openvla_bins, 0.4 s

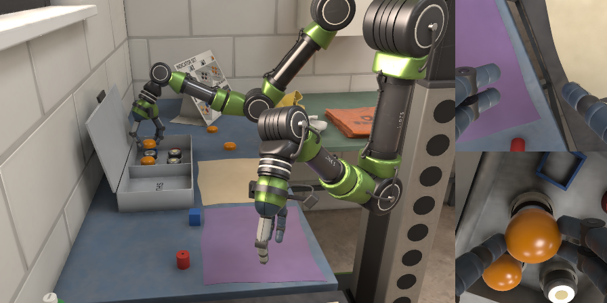R -276 -34 1336, 1 91 41, 78 -27 57, 39, tips 0 -28 145, 12 29 146, -12 28 146. L 81 183 753, 1 91 40, -36 38 -85, 52, tips 0 35 146, 12 -34 146, -12 -34 146. Base. Camera 594, -1 -91 -41

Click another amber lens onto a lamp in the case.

128 137 132 128 128 128 50 128 128 128 128 128 128 128 128 128 128 128 128 128 128 128 106 128 128 128 128 128 128 128 128 128 128 128 128
